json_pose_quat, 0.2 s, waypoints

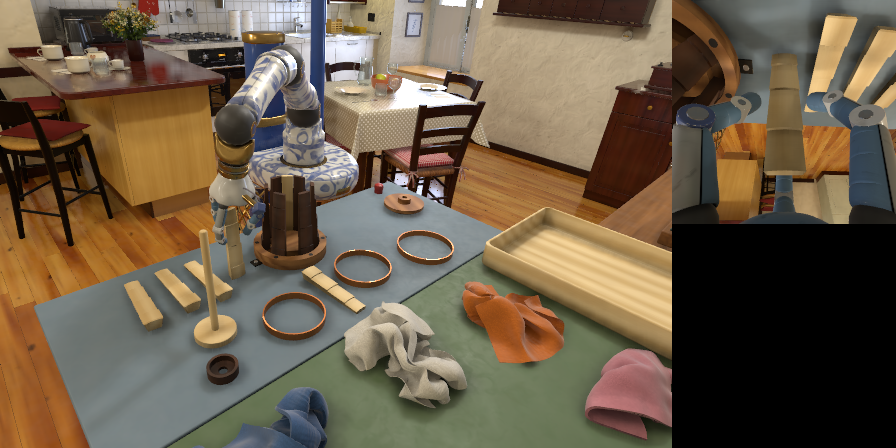R 407 -465 119, -20 -2 -98, -42 -90 10, 61, tips 0 -34 147, 30 17 147, -41 24 147. Base. Camera 1162 -840 598, -65 59 -49, 66 75 4
{"arm": {"position": [0.407, -0.465, 0.119], "rotation": [0.031, 0.970, -0.220, -0.096], "gripper": 0.061, "thumb": [0.000, -0.034, 0.147], "index": [0.030, 0.017, 0.147], "middle": [-0.041, 0.024, 0.147]}, "base": [0.000, 0.000, 0.000]}

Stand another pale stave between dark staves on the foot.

{"arm": {"position": [0.413, -0.465, 0.110], "rotation": [0.009, 0.975, -0.221, -0.027], "index": [0.030, 0.018, 0.147], "middle": [-0.040, 0.024, 0.147]}}
